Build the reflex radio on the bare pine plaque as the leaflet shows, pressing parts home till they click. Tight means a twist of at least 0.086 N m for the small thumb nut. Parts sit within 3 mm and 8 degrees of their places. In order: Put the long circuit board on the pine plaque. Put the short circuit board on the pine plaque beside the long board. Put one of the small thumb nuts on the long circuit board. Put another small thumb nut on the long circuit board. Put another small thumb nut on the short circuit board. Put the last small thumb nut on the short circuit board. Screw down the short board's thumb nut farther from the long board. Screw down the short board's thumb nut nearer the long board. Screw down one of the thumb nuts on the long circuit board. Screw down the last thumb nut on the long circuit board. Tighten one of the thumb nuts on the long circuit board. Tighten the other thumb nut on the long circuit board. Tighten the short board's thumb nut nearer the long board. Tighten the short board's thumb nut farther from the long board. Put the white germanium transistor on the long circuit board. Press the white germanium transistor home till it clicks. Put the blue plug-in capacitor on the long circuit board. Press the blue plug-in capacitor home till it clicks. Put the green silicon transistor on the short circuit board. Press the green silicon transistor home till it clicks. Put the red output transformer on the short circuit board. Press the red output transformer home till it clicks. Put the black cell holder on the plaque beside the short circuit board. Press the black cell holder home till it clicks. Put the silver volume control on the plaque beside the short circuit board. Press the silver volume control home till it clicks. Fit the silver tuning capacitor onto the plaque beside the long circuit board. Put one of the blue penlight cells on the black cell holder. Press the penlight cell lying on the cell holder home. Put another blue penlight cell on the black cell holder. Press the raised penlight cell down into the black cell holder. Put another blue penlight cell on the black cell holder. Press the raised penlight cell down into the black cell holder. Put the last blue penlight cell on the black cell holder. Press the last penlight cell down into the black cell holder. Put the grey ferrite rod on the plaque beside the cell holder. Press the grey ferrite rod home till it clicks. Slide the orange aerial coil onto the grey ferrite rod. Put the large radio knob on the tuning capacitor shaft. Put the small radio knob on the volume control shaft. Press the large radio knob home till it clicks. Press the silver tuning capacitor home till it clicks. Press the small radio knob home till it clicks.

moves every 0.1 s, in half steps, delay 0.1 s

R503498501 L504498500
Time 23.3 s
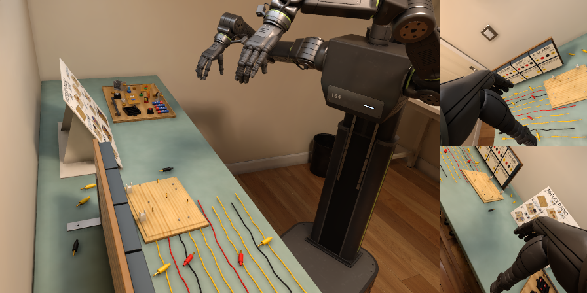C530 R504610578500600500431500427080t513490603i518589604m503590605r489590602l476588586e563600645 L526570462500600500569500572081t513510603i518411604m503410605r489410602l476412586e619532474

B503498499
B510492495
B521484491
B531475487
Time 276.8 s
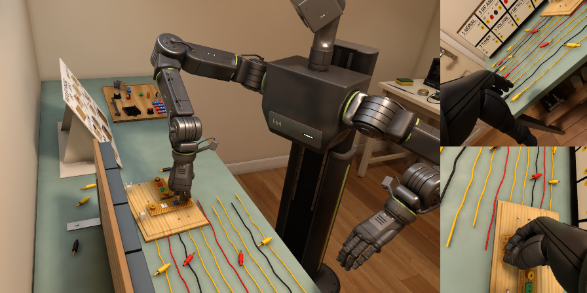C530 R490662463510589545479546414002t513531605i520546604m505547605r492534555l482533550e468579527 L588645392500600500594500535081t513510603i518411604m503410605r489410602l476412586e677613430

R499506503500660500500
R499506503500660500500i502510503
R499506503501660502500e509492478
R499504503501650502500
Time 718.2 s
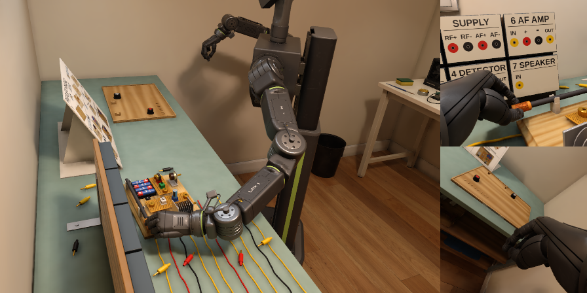C530 R498628698500600500403500475000t513540601i523544605m503545603r492537546l481536541e590604721 L470662427434564540575550543002t512471605i513450605m506462553r492464547l482465543e559628474

Rt502516492i496491496m500492495l501498503 L504498498
Rt506535476i493482490m499482489 L505498493
Rt510542462i492477485m499477483r500500499l500501500 L508498489
Rt506529475i495484490m499483489r500501498l500501498 L510498488503502501500
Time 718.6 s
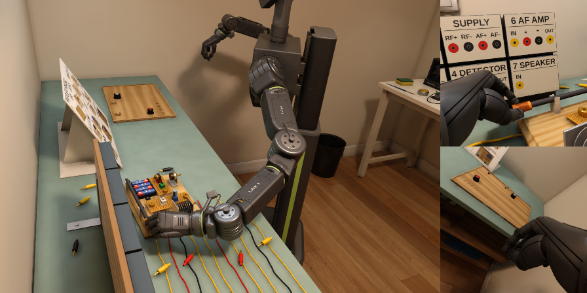C530 R498628698500600500403500475000t513545598i520539603m503542601r492535550l482534545e590604721 L470662426434564540575550543002t512471605i513450605m506462553r492464547l482465543e559628474

Rt504519486i498488493m498492496 L507496496
Rt502511493i500493496m499499501r500501498 L502496504
Rt501504498i502497498m499503503r499501498l500501498 L499498507
Rt500498502i504502500m499508505
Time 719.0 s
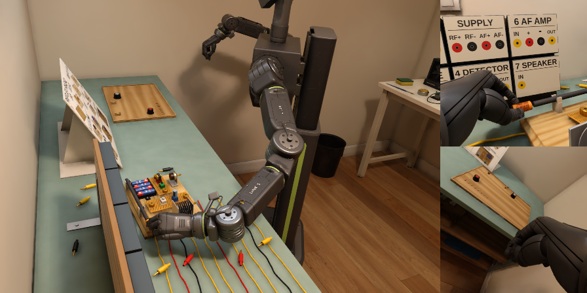C530 R498628698500600500403500475000t512549597i517536600m504533596r492536548l482535543e590604721 L471662425434563542575550543002t512471605i513450605m506462553r492464547l482465543e557628474

Rt499494504i506507503m499512506r500501498
Rt497485507i504508503m499512505l500501499
Rr500500501l500499501
Ri501504502r500499503l501499503
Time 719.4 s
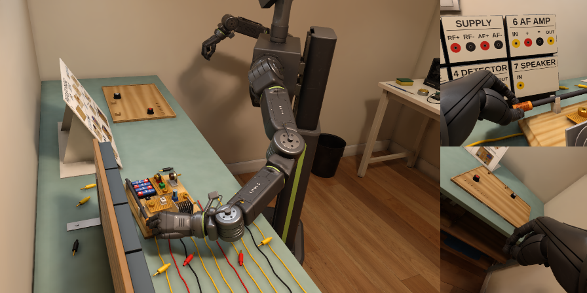C530 R498628698500600500403500475000t513547599i522541602m503541600r492537546l481536542e590604721 L471662426434563542575550543002t512471605i513450605m506462553r492464547l482465543e558628474

Rr500498504l501498503
Rt499503498i498497499m500499499r500499503l501499503 L503498496497502499500
Rt504526484i494486494m500487493r500499502 L503498492496502497500
Rt509540466i493478488m499478486 L500498496
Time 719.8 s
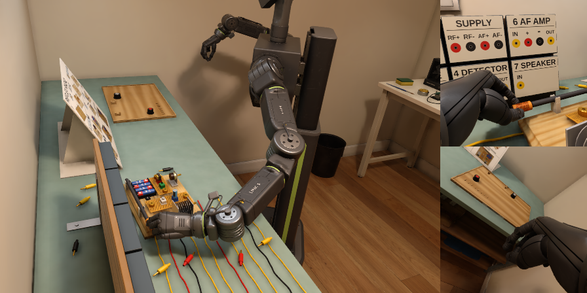C530 R498628698500600500403500475000t510536603i523544604m503547602r492535549l482534544e590604721 L471662426435563542575550543002t512471605i513450605m506462553r492464547l482465543e558628474

Rt508537465i493481488m497479485r500501498l500501498 L496500502
Rt505530475i496487492m494483489r500500498 L498500505
Rt504523482i499490494m495486492r500501498
Rt504516489i501495498m497491496r500501498l500500498
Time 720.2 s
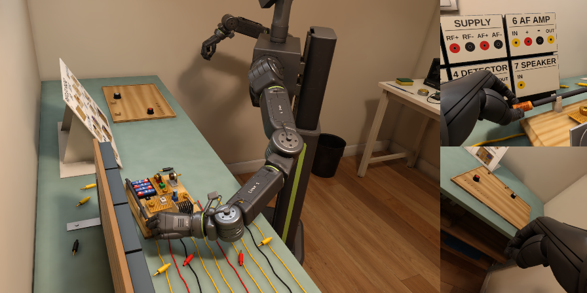C530 R498628698500600500403500475000t512543600i518537601m506545602r492536549l482535544e590604721 L471662425436564541576550541002t512471605i513450605m506462553r492464547l482465543e557627473

Rt502508494i503497500m495495498l500500498
Rt502500499i504502502m495497499r499501498
Rt500487505i503507504m501505503r499501498l500501498
Rt499485506i502507503r500500499l500501500
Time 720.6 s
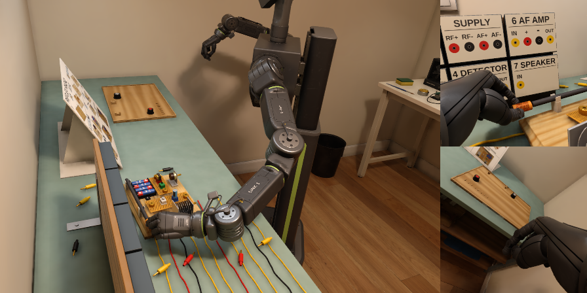C530 R498628698500600500403500475000t513548596i521538603m502541601r492536547l482535542e590604721 L471662426436564541576550542002t512471605i513450605m506462553r492464547l482465543e557627473

Rt499487505m501504502r500499502l500500502 L499498503
Rt501500500i500499499m501497499r500498504l501499504 L498498505
Rt504525485i495486492m500485492 L497498508
Rt509540467i493478486m499477484 L496498511
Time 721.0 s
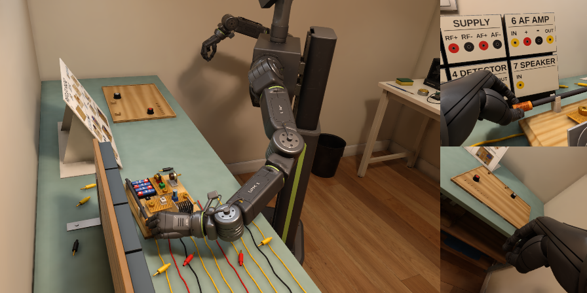C530 R498628698500600500403500475000t512534602i523544605m503547604r491536548l481535543e590604721 L471662426436564541576550542002t512471605i513450605m506462553r492464547l482465543e557627473

Rt508537467i495478485m497480485r500501499l500500499 L496500511
Rt507531475i501481489m496484490r500501498 L495498512
Rt505525482i501486493m497488493
Rt504517488i501493497m497492496r500501498l500501498 L498498505t503488495i502511496
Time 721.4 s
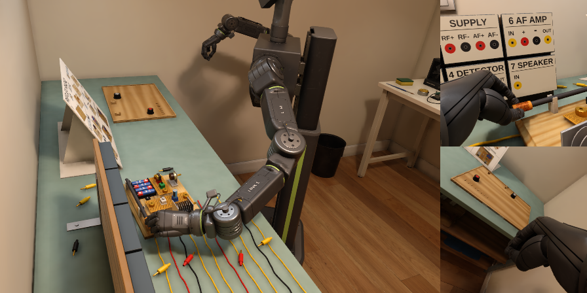C530 R498628698500600500403500475000t512541600i518539603m506543602r491536548l482535544e590604721 L470662427436564541576550542002t513471605i513450605m506462553r492464547l482465543e559627474

Rt502510493i504496499m497496499r500501498
Rt501502498i505499501m498500501
Rt499486505i502508504m501506504r500501498l500501498
Rt499484507m501506504r500500499l500500501 Lt501488496
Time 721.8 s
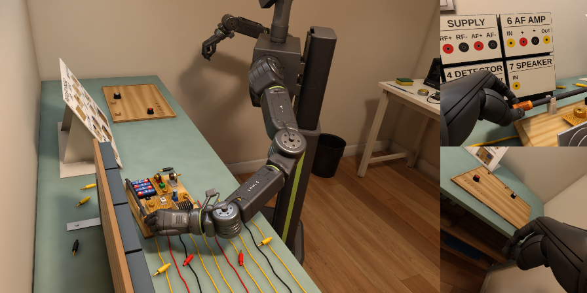C530 R498628698500600500403500475000t512547595i522540604m503540602r491537546l481536542e590604721 L470662428436564541576550542002t514471604i513450605m506462553r492464547l482465543e559627474

Rm501504502r500499502l501499502
Rt499494503i500501500r500499504l501498503 L497500508
Rt502517493i497491496m500491495r500499504l501499503 L494498514
Rt506536477i494481489m499481488 L490498521
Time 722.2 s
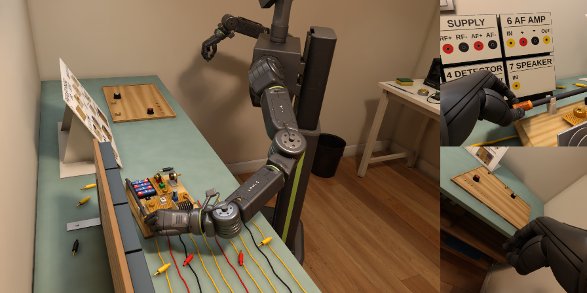C530 R498628698500600500403500475000t511533601i523545606m504545605r492536548l482534544e590604721 L469662429436564541576550542002t514471604i513450605m506462553r492464547l482465543e559627474

Rt510542464i492476484m499477482r500499500l500500501 L489498523
Rt506529476i495483489m499483488r500501498l500500498 L490500525t500489497
Rt504520485i498487492m499489492 L488500526
Rt503512492i500493496m499498500r500501498 L488498526
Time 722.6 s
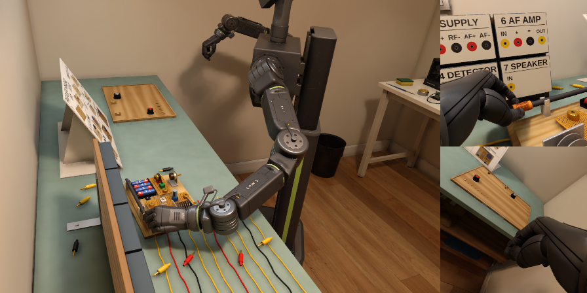C530 R498628698500600500403500475000t513550596i518537602m504534598r492535549l482534545e590604721 L468662431436564541576550542002t514471604i513450605m506462553r492464547l482465543e561628474

Rt501505497i502497498m499503502r500501498l500501498 L489498523501500502500
Rt500498501i504502500m499507504 L491498518
Rt499494503i506508503m500512506r500501498
Rt497485507i504508504m499512506l500501499 L498500505
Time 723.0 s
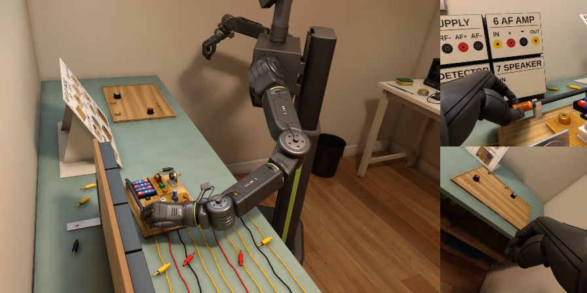C530 R498628698500600500403500475000t513549596i520537601m504534598r492537546l482535542e590604721 L466662435435564541576550542002t513471604i513450605m506462553r492464547l482465543e563628475

Rt497485507i502507503r500499501l500500501
Rr500499503l501499503
Rm500504502r500498504
Ri499499500l501499503 Lt501490497i501509497
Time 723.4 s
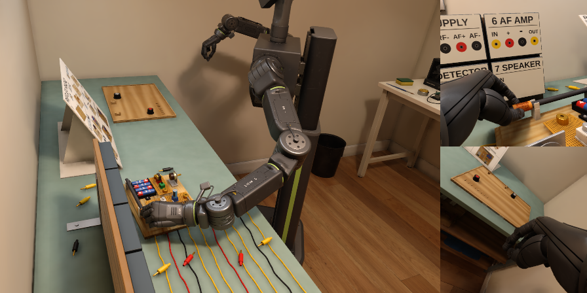C530 R498628698500600500403500475000t512539602i523545604m503544603r492536547l481535542e590604721 L466662436435564542576550542002t513471604i513451605m506462553r492464547l482465543e563628475

Rt502517492i497491497m500492496r500499502l500499502 Lt500496499i500503499
Rt507536475i494481491m499482489 Lt500501500i500499500
Rt510542461i492477486m499477483r500500499l500500499 Lt500501500i500499500
Rt506530473i495483489m499482487r500500498 Lt500502500i500498500
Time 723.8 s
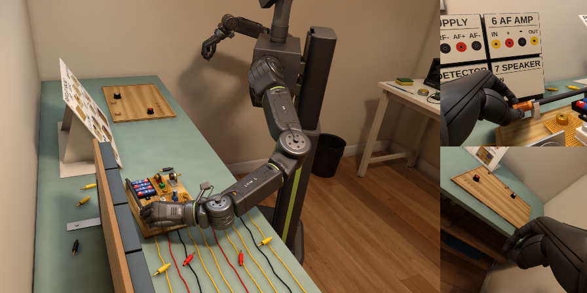C530 R498628698500600500403500475000t513548598i519539602m504541602r492535550l482534545e590604721 L466662436435564542576550542004t513473605i513449605m506462553r492464547l482465543e563628475

Rt503520484i499488492m498487492 Lt500502500i500498500
Rt501512492i500493496m499497500r500501498l500501498 Lt500505500i500495500m500500501r500500501l500500501
Rt500506497i502497497m498502502r500501498 Lm500501504r500500503l501502502
Rt500500501i504502501m499507504 Lm500501503r500501503l500502504
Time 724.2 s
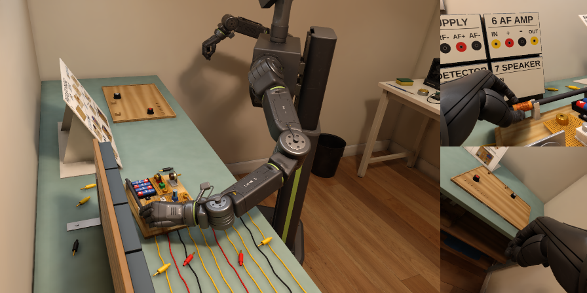C530 R498628698500600500403500475000t511548598i517536600m504534597r492535548l482534544e590604721 L466662436435564542576550542008t513475605i513447605m506462553r492464547l482465543e563628475

Rt499494504i506506504m499512506r499501498l500501498 Lm500500505r500502505l500501503
Rt497484507i503508504m500511505 L503496501m500500505r500500503l500500502
Rt497485507r499500500l500500501 L505484497m500500505r500500503l500500501
Rr500499503l501499503 L511466495m500501503r500500503l500500501
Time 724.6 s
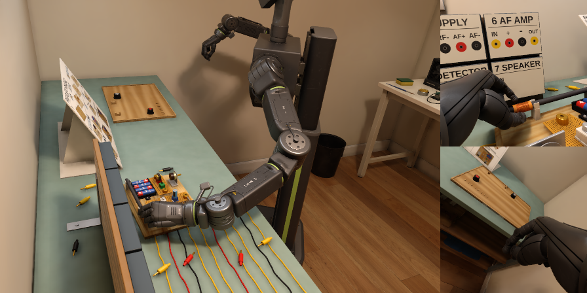C530 R498628698500600500403500475000t513547599i522540603m503541600r491536546l481535541e590604721 L466662436435564542576550542012t513478605i513443606m506463558r492466552l482467547e563628475

L513450494m500500502r500500502l500500501
Rt497490503r500499503l501499503 L511438495r500501502l501500503e520476495
L507430496e518480496
L504428498e515486499
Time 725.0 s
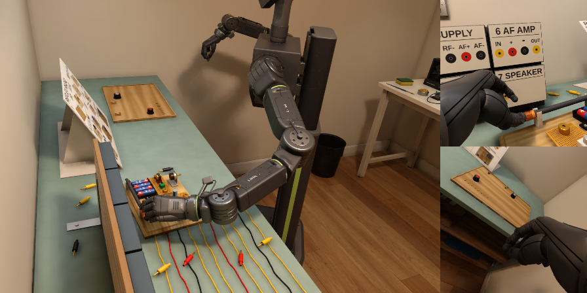C530 R498628698500600500403500475000t513544601i522543604m504543601r491535549l482534545e590604721 L467654435435564542576550542012t513478605i513443606m506464562r492466555l482467549e566624474

Rr500500501 L502444499
Rm499505502
hold
hold
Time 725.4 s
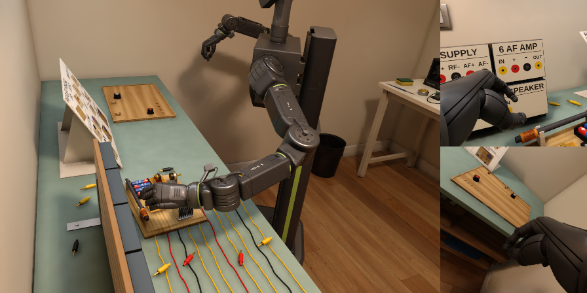C530 R498628698500600500403500475000t513543601i522544604m503543602r491535550l482534546e590604721 L467646434435564542576550542012t513478605i513443606m506463562r492467555l482467550e567623474

Rt498493502
Rt502516491i497491497m500492496l500500501 L501498502
Rt507535474i494482491m499481489l500500501
Rt510542460i492477486m499476484r500500499l500500499 B503494505
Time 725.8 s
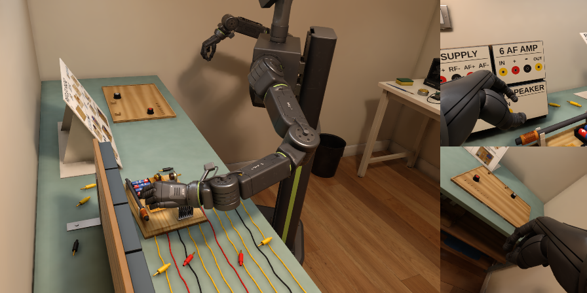C530 R498628698500600500403500475000t511541601i522540603m502545602r491535551l482534546e590604721 L467646434435564542576550542012t513478605i513443606m506463562r492467555l482467550e567623474

Rt506528474i495485490m499482488r500500498 B508483515
Rt503518486i499489493m498492496 B514470528
R497506513498500501500t502512493i500494496m499499500r500501498l500501498 B519459538
R498504510t500505498i502498498m498503503r500501498 B524451545
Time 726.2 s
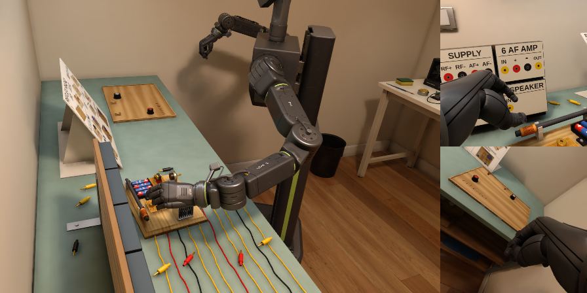C530 R493628700500600501404500471000t513549596i518536600m504534596r491535549l482534545e583604728 L473646436433563539574550545012t513478605i513443606m506463562r492467555l482467550e571623481

Rt499501500i504502501m498508504l500501498 B527446550
Rt498494503i506506503m498511506r500501498 B528445552
Rt497485507i504508504m499511506r500501498l500501498 B527446550
R499500498r500501500l501500500 B524451545
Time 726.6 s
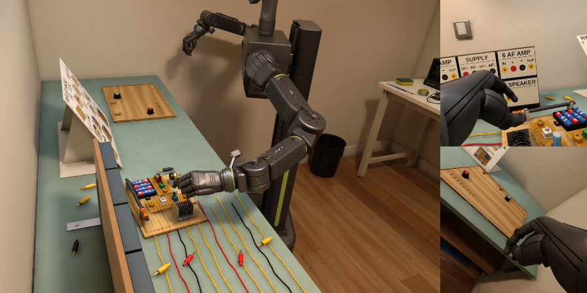C530 R470628712500600500409500458000t512549597i521538601m503539599r492536547l481535543e557604751 L488645448429564529567550555012t513478605i513443606m506463562r492467555l482467550e579623504

Ri501504502m500506503r500499502l501499502 B520459538
Rr500499503 B514470528
Rt500504498i498496499m500497499r500498503l500499503 L504504494500500500500 B508482517
Rt505528483i494486493m500486492r500499502
